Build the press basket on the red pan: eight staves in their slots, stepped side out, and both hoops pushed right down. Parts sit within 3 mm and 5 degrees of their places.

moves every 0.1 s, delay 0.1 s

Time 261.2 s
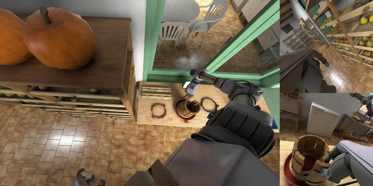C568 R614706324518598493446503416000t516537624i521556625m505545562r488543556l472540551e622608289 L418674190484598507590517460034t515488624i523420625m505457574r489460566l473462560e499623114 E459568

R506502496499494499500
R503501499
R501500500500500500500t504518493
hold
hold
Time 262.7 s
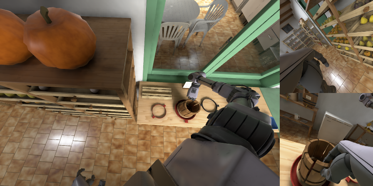C568 R617708317519598491463499407000t516537624i521556625m505545562r488543556l472540551e622612285 L418674191484598507590517460034t515488624i523420625m505457574r489460566l473462560e499623114 E459568

R500503499
R500504501
R500504501
R499505500
R500505500
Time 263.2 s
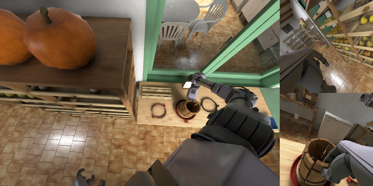C568 R617711317519598491463498407000t516537624i521556625m505545562r488543556l472540551e621614284 L418674190484598507590517460034t515488624i523420625m505457574r489460566l473462560e499623114 E459568

R500505500t503518494
R500505500
R500505500
R500506500
R500505500
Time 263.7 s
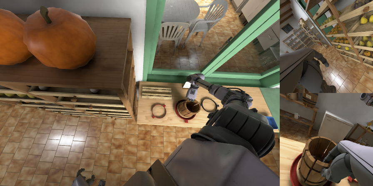C568 R617713317519598491463499407000t515537624i521556625m505545562r488543556l472540551e619618283 L418674191484598507590517460034t515488624i523420625m505457574r489460566l473462560e499623114 E459568

R500504500
hold
hold
R500500499
hold
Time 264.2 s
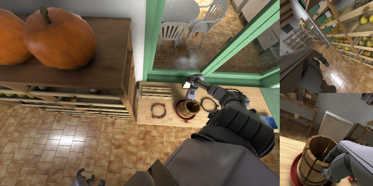C568 R617715317519598491463499407000t515537624i521556625m505545562r488543556l472540551e617619283 L418675191484598507590517460034t515488624i523420625m505457574r489460566l473462560e499623114 E459568

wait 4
Rt502510497i499489496
R499499500t500501500i500499500
Rt500499500i500501500
R500498500
R500496500t500499499i500500499
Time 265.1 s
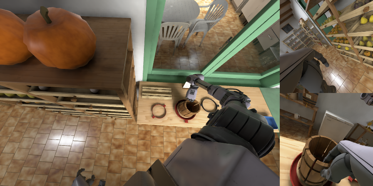C568 R617714317519598491463499407001t515535625i521558626m505545562r488543556l472540551e618619283 L418674191484598507590517460034t515488624i523420625m505457574r489460566l473462560e499623114 E459568

R500493501t500499500i500501500
R499487501t500496500i500504500
R496481501500501501500t501492500i501509500m500499505r500498504l500498504
R486480501500503501500t500491500i501509500m500498507r500497506l500499504
R474483501501506502500t500501500i500500499m500499508r500498507l500499504
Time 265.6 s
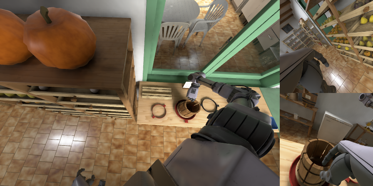C568 R615708317519598491462499408010t515529624i522564626m505544565r488542558l473539553e622612285 L418674191484598507590517460034t515488624i523420625m505457574r489460566l473462560e499623114 E459568

R459492501501509503500t499500500i500499500m500500507r500499506l500499504
R450501502501512503500t500497500i500503500m500500505r500500504l500499504
R442509502501513504500t500492500i501508500r500500503l500499503
R442512502502513504500t500489500i501511500
R440515501502514503500t500491500i501509500
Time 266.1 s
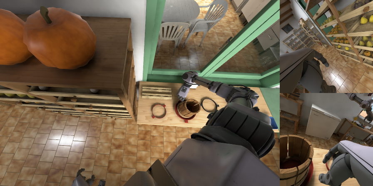C568 R590707318512599490445499417018t515523624i523570625m505543574r489540566l473538559e621613286 L418674191484598507590517460034t515488624i523420625m505457574r489460566l473462560e499623114 E459568

R442515501502514503500
R442516501503513503500
R442518502504514503500
R443518501503514503500
R443519501503513503500
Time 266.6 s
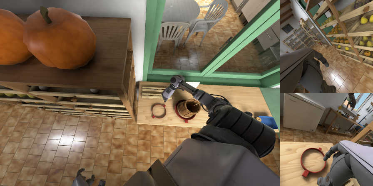C568 R557716320505600493425499434029t515516624i523577625m505543574r489540566l473538559e607632279 L418674190484598507590517460034t515488624i523420625m505457574r489460566l473462560e499623114 E459568

R444520501504513503500
R444522501504513503500
R451522501503512502500
R458521501503511501500
R472516500503508501500
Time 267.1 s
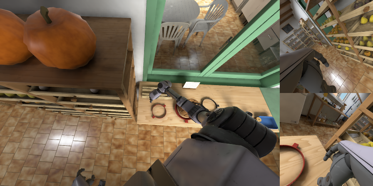C568 R528728321499600497411498454029t515516624i523577625m505543574r489540566l473538559e584647272 L418674191484598507590517460034t515488624i523420625m505457574r489460566l473462560e499623114 E459568

R486510500502504501500
R496505500
hold
hold
hold
hold
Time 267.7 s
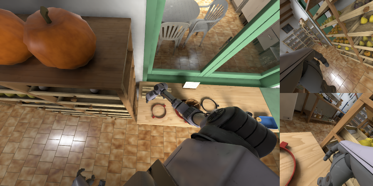C568 R522731321498600500409498459029t515516624i523577625m505543574r489540566l473538559e577649269 L418674191484598507590517460034t515488624i523420625m505457574r489460566l473462560e499623114 E459568

hold
R500500501
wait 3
B499497500
B495489500
B490478500
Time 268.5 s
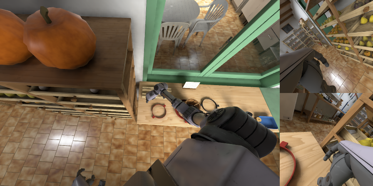C568 R522731321498600500409498459029t515516624i523577625m505543574r489540566l473538559e577649270 L418674191484598507590517460034t515488624i523420625m505457574r489460566l473462560e499623114 E459568

B485467500
B481458500
B478450500
B476444500
B475443500
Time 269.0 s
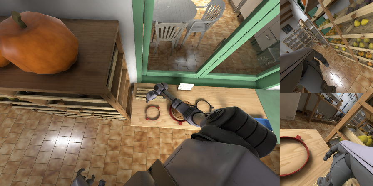C568 R528730325498600500410498457029t515516624i523577625m505543574r489540566l473538559e584648275 L426673193484598507590517461034t515487624i523420625m505457574r489460566l473462560e509622118 E459568

B475444501
B476445501
B477448500
B480455500
B484465500
